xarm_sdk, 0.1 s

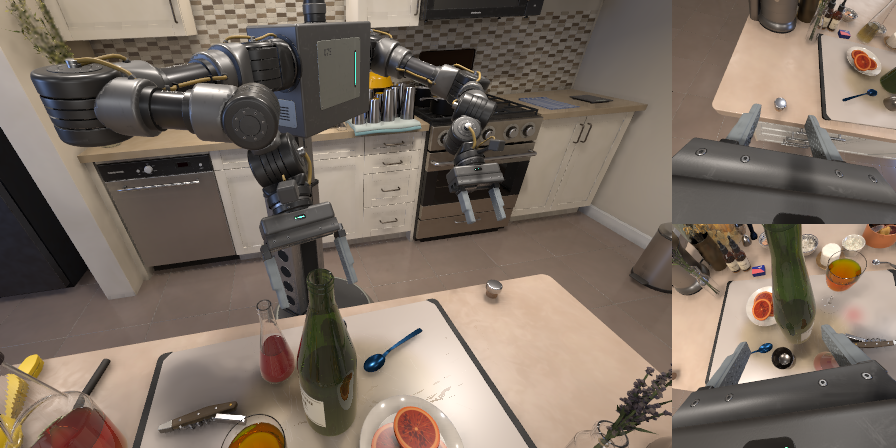R 458 -563 203, 59 -35 -72, -50 -86 0, 100. L 614 -146 158, 52 -56 -64, -73 -68 0, 62. Camera 677 -819 535, -49 68 -55, 83 56 -3
right.set_servo_cartesian([457.5, -563.0, 203.5, 179.6, -43.5, -29.9])
right.set_gripper_position(769)
left.set_servo_cartesian([613.9, -146.3, 158.4, 179.8, -50.1, -46.6])
left.set_gripper_position(481)

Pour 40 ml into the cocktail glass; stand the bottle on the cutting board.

right.set_servo_cartesian([458.9, -564.9, 201.2, 179.6, -43.5, -29.9])
left.set_servo_cartesian([613.9, -146.3, 158.5, 179.8, -50.1, -46.6])
